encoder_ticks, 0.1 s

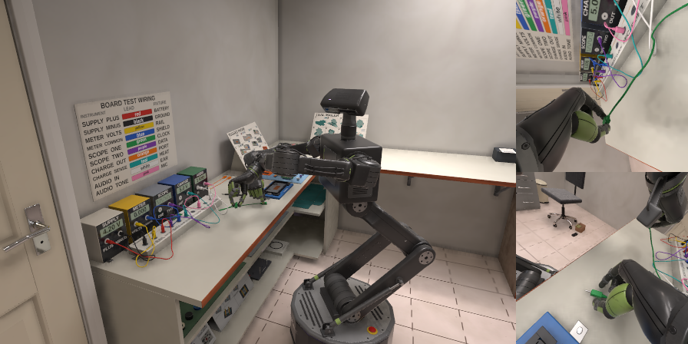R joints 56 57 -58 111 105 -70 -23, 373 -151 25, -28 11 -95, 29 96 2, 12, tips 15 28 124, 15 67 125, 6 43 74, -10 40 66, -21 39 60. L joints 103 9 -106 100 50 -104 65, 520 72 115, 18 68 -72, -98 16 -9, 2, tips 14 -34 124, 16 -57 125, 6 -45 64, -10 -42 57, -22 -41 52. Torso joints 287. Base. Camera 585 1303 665, -12 -94 -32, -99 14 -2
2683,2700,1386,3315,3240,1254,1784,12,15,28,124,15,67,125,6,43,74,-10,40,66,-21,39,60,3224,2155,841,3186,2616,859,2784,2,14,-34,124,16,-57,125,6,-45,64,-10,-42,57,-22,-41,52,287,0,0,2048

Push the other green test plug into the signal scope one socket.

2677,2699,1384,3312,3237,1258,1779,12,15,28,124,15,67,125,6,44,73,-10,40,66,-22,39,59,3224,2155,841,3186,2616,860,2784,0,15,-43,122,17,-49,123,6,-45,64,-11,-42,57,-21,-41,52,287,0,0,2048
